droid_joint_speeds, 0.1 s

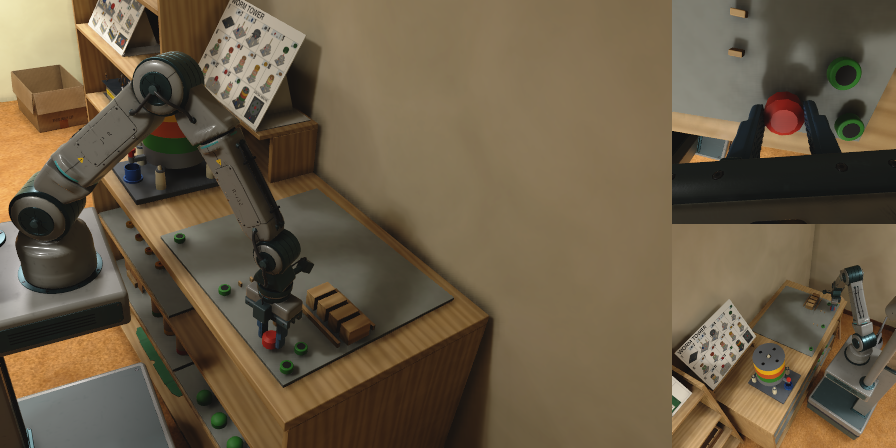R joints 29 36 -16 112 17 34 -81, 412 -316 41, 0 0 -100, 42 -91 0, 36. Torso joints 448. Camera 21 -1099 942, 45 69 -57, 87 -48 11

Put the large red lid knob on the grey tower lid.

[-0.22, -0.52, 0.14, 0.37, -0.34, 0.07, -0.33, 0.78, 0.000]
